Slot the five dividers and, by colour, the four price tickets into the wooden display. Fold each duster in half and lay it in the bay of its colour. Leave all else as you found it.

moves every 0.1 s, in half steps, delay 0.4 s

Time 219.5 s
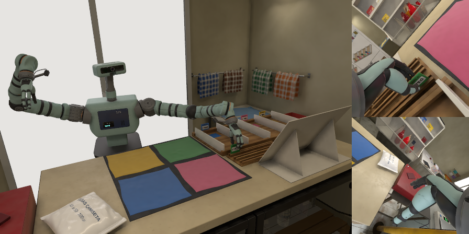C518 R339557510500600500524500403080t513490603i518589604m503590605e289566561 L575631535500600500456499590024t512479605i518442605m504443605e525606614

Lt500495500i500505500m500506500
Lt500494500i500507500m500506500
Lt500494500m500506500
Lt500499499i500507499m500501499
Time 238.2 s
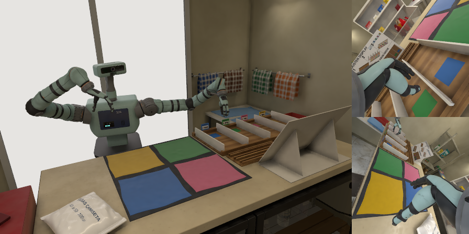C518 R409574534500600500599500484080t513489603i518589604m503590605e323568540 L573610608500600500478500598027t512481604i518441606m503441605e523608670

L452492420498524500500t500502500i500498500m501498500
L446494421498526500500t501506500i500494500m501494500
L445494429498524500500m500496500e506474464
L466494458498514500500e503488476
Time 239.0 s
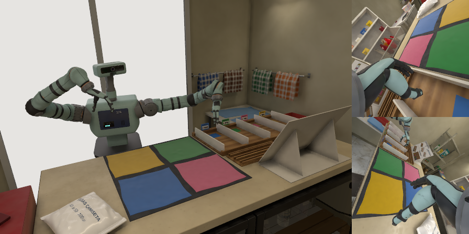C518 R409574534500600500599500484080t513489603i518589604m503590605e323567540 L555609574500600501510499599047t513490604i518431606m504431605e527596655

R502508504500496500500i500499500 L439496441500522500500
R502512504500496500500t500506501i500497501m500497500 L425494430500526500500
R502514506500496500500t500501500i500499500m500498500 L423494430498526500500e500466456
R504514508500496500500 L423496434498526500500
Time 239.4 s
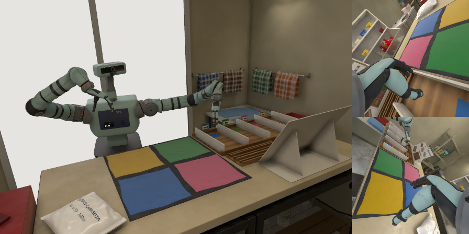C518 R409574535500600500599500484080t513490603i518589604m503590605e323567540 L553609573500600500512500599049t513491604i518430606m503430605e527596654

R506514510500494500500t500499500i500499500m500498500 L419496436498526502500
R508516510500494500500 L415496436498528502500
R508518510500494500500t500502501i500499501m500498500 L411494436498528500500
R508520508500494500500 L409494440498528500500
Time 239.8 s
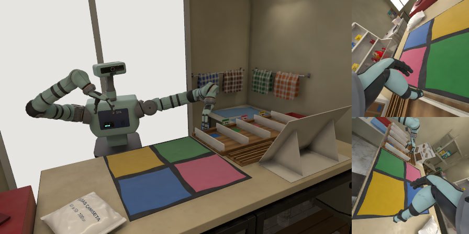C518 R410577535500600500599500487080t513493604i518586605m503588605e324569539 L538609557501600501531499595050t513492604i518430606m503429605e527587646

R506522510500494498500t500503500i500497500m500497500 L409496444498528500500
R507524512500492498500t500506501i500496501m500498500 L410496448498526500500
R509526514500492500500t500502500i500500499m500498500 L412496452498524500500
R511528515500492500500t500503500i500499500m500498500 L416496456498524502500
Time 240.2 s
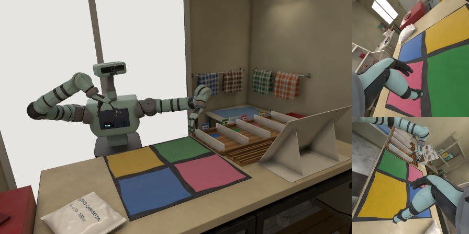C518 R413582537499600500600501492080t513493604i518586605m504586605e325572538 L520609543500600501550499586050t513492604i518430606m503429605e528594629

R513528515500490500500t500512501i500492501m500495500 L418496458498524502500
R513530515500490500500t500501500i500498500m500499500 L420498462498524500500
R511532515500492500500t500509501i500493501m500496501 L424500464500522500500
R511532513500492500500t500497499i500502499m500498500 L427500467500520500500
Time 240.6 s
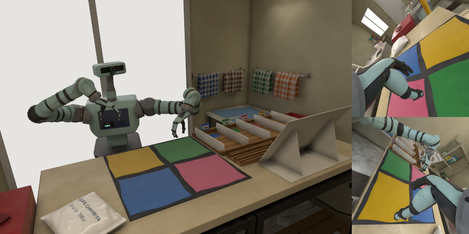C518 R415588539500600500600500497074t513497605i518583605m504584605e326575536 L501609531500600500567500575050t513492604i518430606m503429605e525598612

R511530515500490500500t500501500i500499500 L429500469498520500500
R513530515500490498500t500513499i500492500m500495499 L431504473498518500500
R513530515500492498500t500500499i500498500m500497500 L435506473498518500500
R511528513500492500500t500504500i500497500m500497500 L439504475500518502500
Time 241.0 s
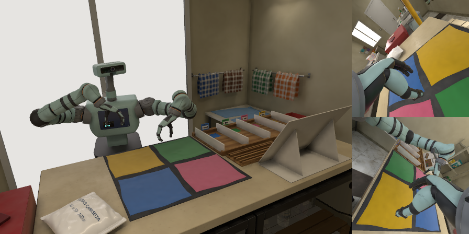C518 R419596542499600500600501504062t513504606i518577606m504580606e329580535 L484609521500600501579500561050t513492604i518430606m503429605e518600598

R511528513500492500500t500494499i500501499m500498500 L441504477500516502500
R511526513500492500500 L443506477498514500500
R509522512500492500500t500498499m500498500 L447506479498514500500
R510520510500494500500i500499500 L451506484498512500500
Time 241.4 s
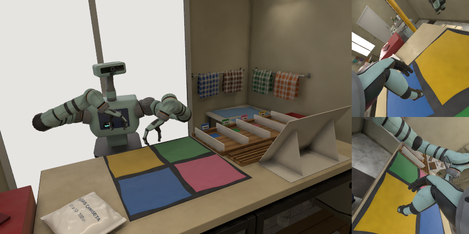C518 R422603545500600500599500511053t513509605i518574606m504576605e332585533 L470611514500600500587500549050t513492604i518430606m503429605e510600586

R508520510500494500500t500501500i500498500m500498500 L453506484498512500500
R508518510500494500500 L455506486500512500500
R508514508500496500500t500502500i500498500m500498500 L457504486500512500500
R506512508500496500500 L459504488498510500500
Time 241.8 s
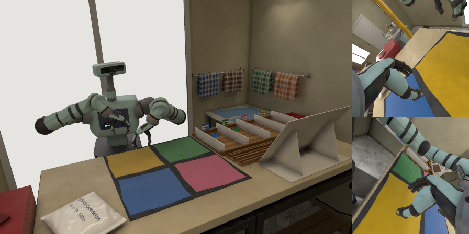C518 R425609547500600500598500517056t513505604i518574605m504574605e334590532 L458613509500600500592500539050t513492604i518430606m503429605e502601578

R506512508500496498500m499500500 L459504488498510500500
R506512508500496498500i500499500m500499500 L461504488500510500500
R504510506500496500500 L464504490500508500500
R502504504 L476500497498506500500
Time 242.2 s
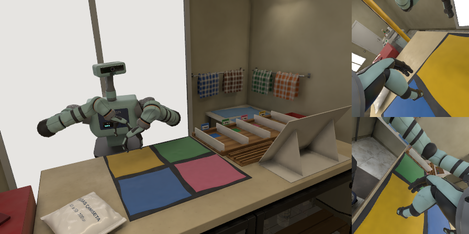C518 R427613549499600500598501521052t513507604i518572605m504572605e337593532 L448615505500600500595500530050t513492604i518430606m503429605e494601572

L492498502498502500500
R500498504
hold
hold
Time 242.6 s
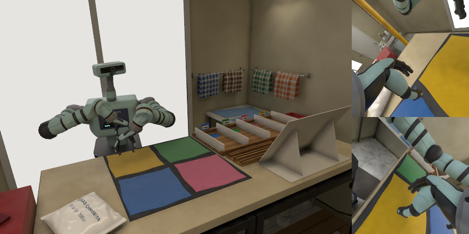C518 R428616550500600500597500524051t513507604i518571605m504571605e338596532 L440616502500600500597500524050t513492604i518430606m503429605e486600568

hold
hold
L500498502
hold
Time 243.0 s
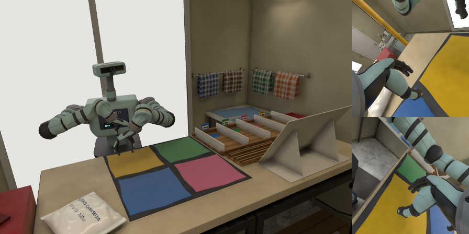C518 R428616550500600500597500524051t513507604i518571605m504571605e338596532 L440617502500600500597500523050t513492604i518430606m503429605e486600568

L500496504
L500496504
hold
B500497505
B500490519
B500481536
B501474549
B501472554
B500474550
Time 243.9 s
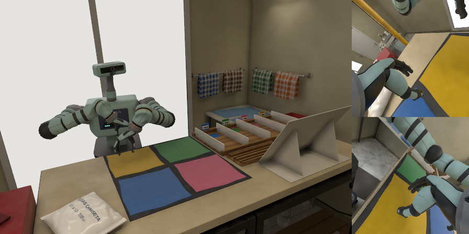C518 R428616550500600500597500525051t513507604i518571605m504571605e338596531 L441617502500600500597500524050t513492604i518430606m503429605e486600568

B500479539
B500488522
hold
hold
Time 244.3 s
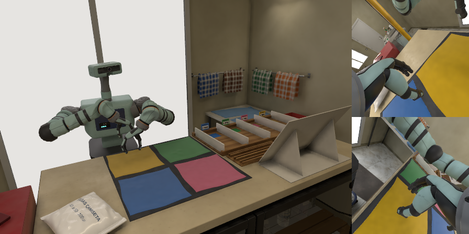C518 R430616553500600500593500538051t513507604i518571605m504571605e343596522 L448616507500600500593500537050t513492604i518430606m503429605e484600578

hold
hold
hold
hold
